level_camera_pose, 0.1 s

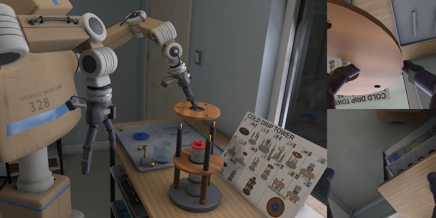R -144 368 693, 0 100 0, 27 0 96, 126, tips 0 -74 146, 0 74 147. L 136 380 1185, 42 91 7, -15 -1 99, 53, tips 0 34 145, 0 -35 146. Base. Camera 687, 2 33 95, 100 -5 0
R464592423500600500527500596126t500500500i500500500 L534595546542591507485499599053t500500500i500500500 B500500500

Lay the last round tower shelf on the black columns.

R464592423500600500528500596126 L535592533542591503492500600038t500471491i500542484
